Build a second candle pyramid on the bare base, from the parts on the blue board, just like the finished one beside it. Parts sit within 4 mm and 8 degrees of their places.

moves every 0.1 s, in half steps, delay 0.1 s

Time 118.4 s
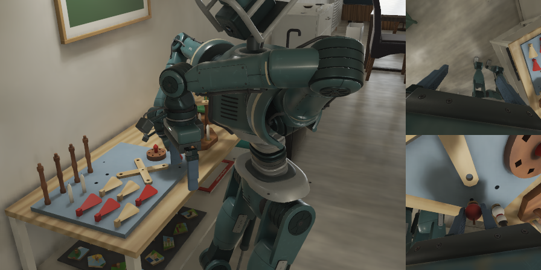C526 R473701618533594507478500598033e482595656 L488620445500600500464500593110e555551414

R450400549500446500500
R444402554500438498500e539458505
R441404556500434498500
R437404557502432498500
R437404557502434500500
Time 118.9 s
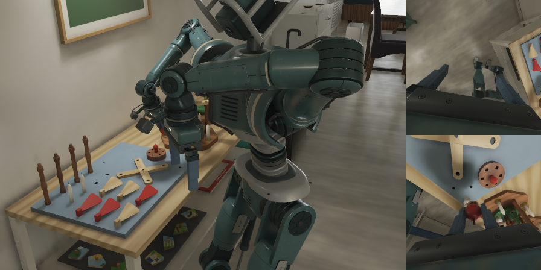C526 R459675631525594523432500574033e492582658 L488620445500600500464500593110e555551414

R437404557500434500500
R436404555500434500500
R436404555502434498500
R436406553502434498500e528488500
R436406553502434500500e526492501
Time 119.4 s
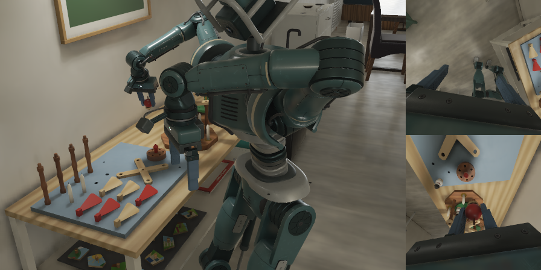C526 R442649646508594534403501522033e501574657 L488620445500600500464500593110e555551414

R436404553500434500500e520494499
R438406550500436500500e514496500
R447422541502444500500
R460442531502458500500
R478468517502476500500
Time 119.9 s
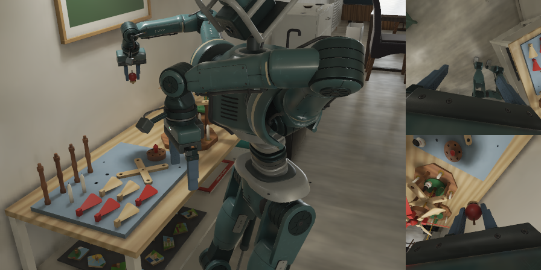C526 R427626658489593534405501469033e505573657 L488620445500600500464500593110e555551414

hold
hold
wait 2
B499499499
B495495490
B486488473
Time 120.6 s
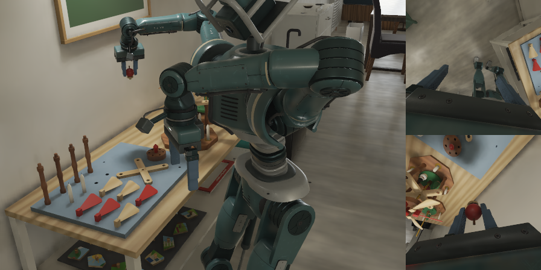C526 R425624659487593534407501462033e505573658 L488620445500600500464500593110e555551414

B477480455
B471474443
B469473440
B471475445
B478481458
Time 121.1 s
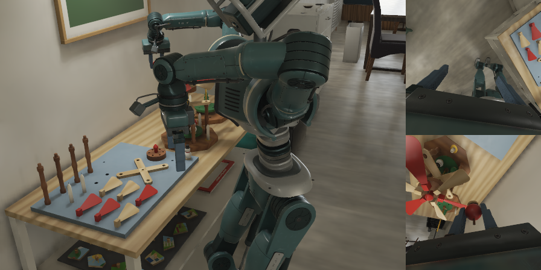C526 R454624690493593535403501478033e533573675 L482620468500600499479501598110e543551427

R499498496500500500500 B488489476
B496495489
B497493487
B492485474
R503502506 B486477459
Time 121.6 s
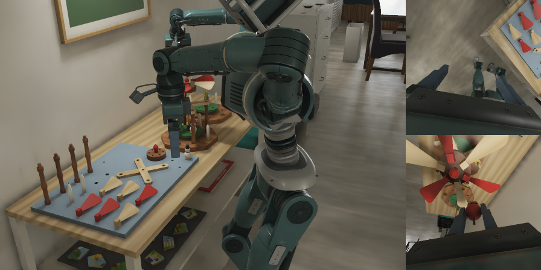C526 R473624706496593536401501487033e551573684 L480620482500600500489500599110e537551436

B483472450
B482470447
B483471450
B485475457
B489482469
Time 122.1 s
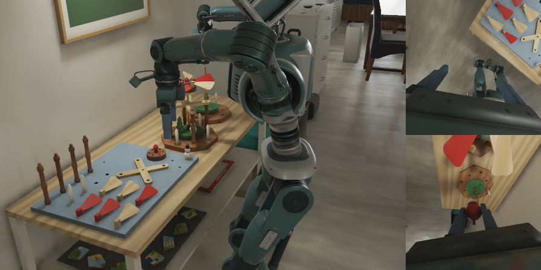C526 R508624732502593536400501504033e580573697 L476620511500600500506500600110e524551455

B495491483
hold
hold
hold
hold
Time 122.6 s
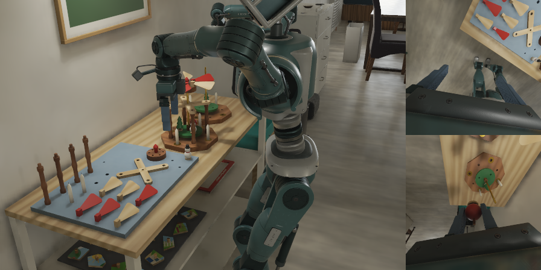C526 R521624740504593536401501510033e591573701 L476620521500600500512500599110e520551462

hold
hold
R498502500500498500500
R495518511500490500500
R489536524500480500500
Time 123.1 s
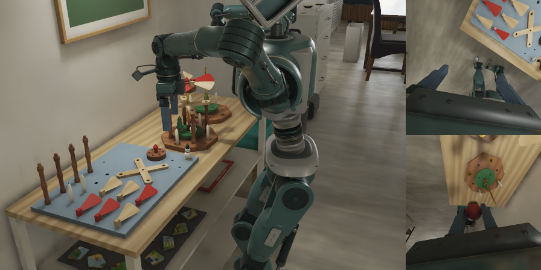C526 R521624740504593536400501510033e591573701 L476620521500600500512500599110e520551462

R483560537500468500500
R477576543500462500500
R477586543502462502500
R481588539502466502500
R486574530500472500500
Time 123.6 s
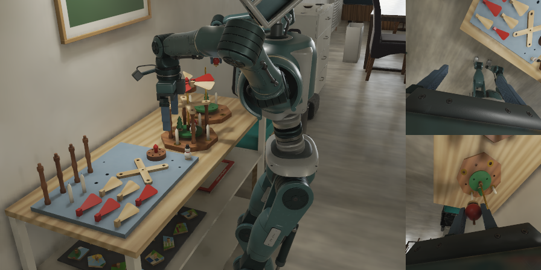C526 R516640749494593536402501482033e588577703 L476620521500600500512500599110e520551462

R489554522500480500500
R493528511
hold
hold
hold
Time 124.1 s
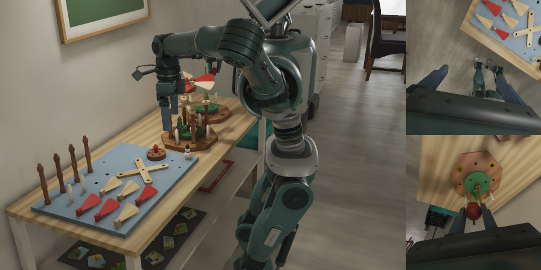C526 R514652754489593535405500468033e585580705 L476620521500600500512500599110e520551462

hold
R498518512500492500500
R493542525500486500500
R490572534500484500500
R490590534500482500500
R493602527500484500500
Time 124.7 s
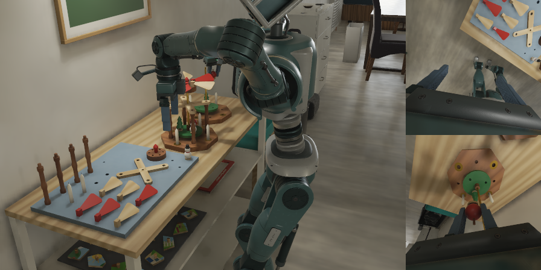C526 R512660758486593533408500461033e582583707 L476620521500600500512500599110e520551462

R497604521502488500500
R498606512
R499602506500498502500
R500584502
R500560500500500500500
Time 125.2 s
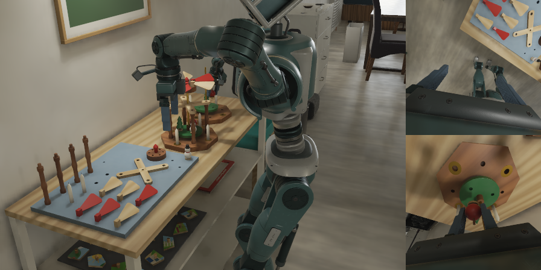C526 R511688763483593532412500452033e571594710 L476620521500600500512500599110e520551462

R502532500
hold
hold
hold
hold
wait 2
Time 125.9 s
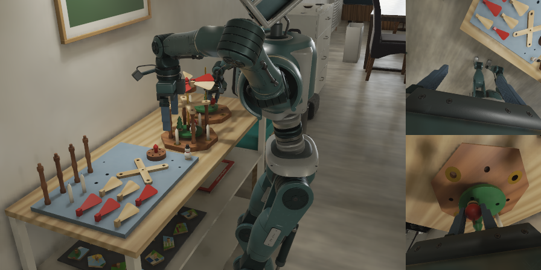C526 R511696763483593532412500452033e568598710 L476620521500600500512500599110e520551462

R500500498
R501502492496500497500
R503504490
R501508494496500497500
R502512498
R500512500500500500500
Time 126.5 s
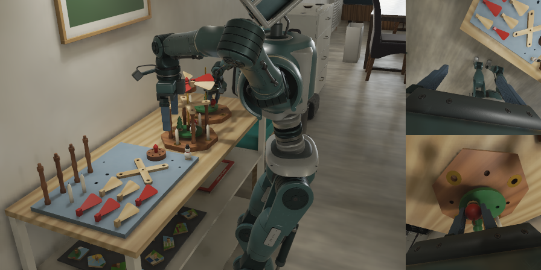C526 R511697762485594529412501452033e567599710 L476620521500600500512500599110e520551462

R502512500
R500512500
R498512500
R498500500
hold
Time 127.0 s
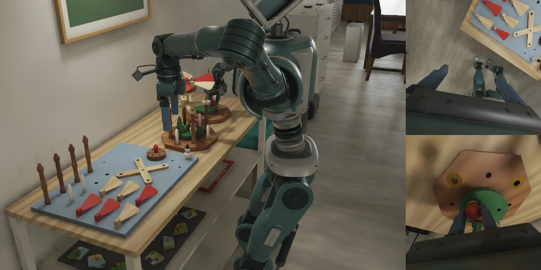C526 R512699762485594530412501452033e566600710 L476620521500600500512500599110e520551462

R498500502
hold
hold
hold
R500502500
R498506500
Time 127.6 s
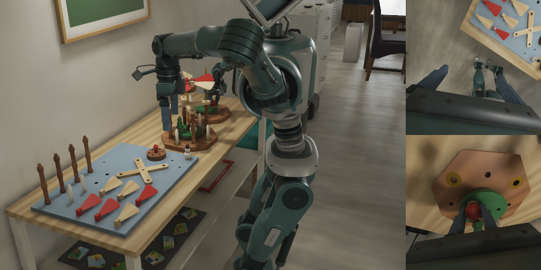C526 R511699762485594530412501452033e567600710 L476620521500600500512500599110e520551462

R500510500
R500510500
hold
R498506500
hold
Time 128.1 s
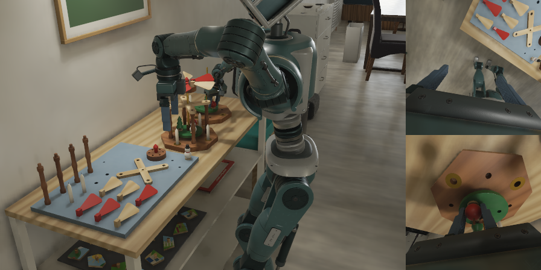C526 R512700762485594530412501452033e566601710 L476620521500600500512500599110e520551462

hold
R500502500
hold
hold
hold
R500500500
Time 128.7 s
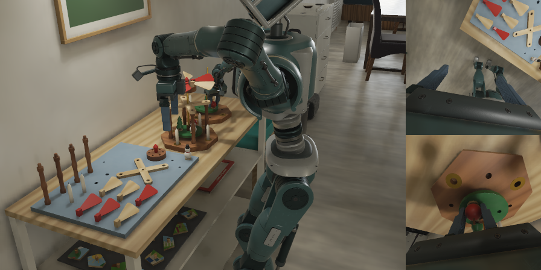C526 R512700762485594530412501452033e566601710 L476620521500600500512500599110e520551462

hold
hold
hold
R500500500500500500513
hold
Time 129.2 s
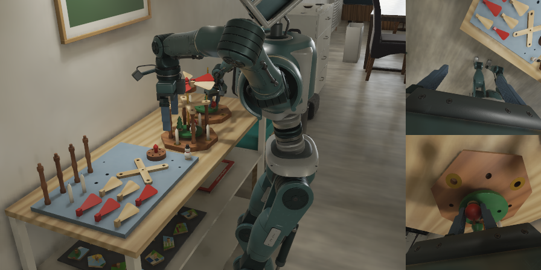C526 R512700762485594530412501452033e566600710 L476620521500600500512500599110e520551462

hold
hold
R500494500
R503474494
R510452481500502500503
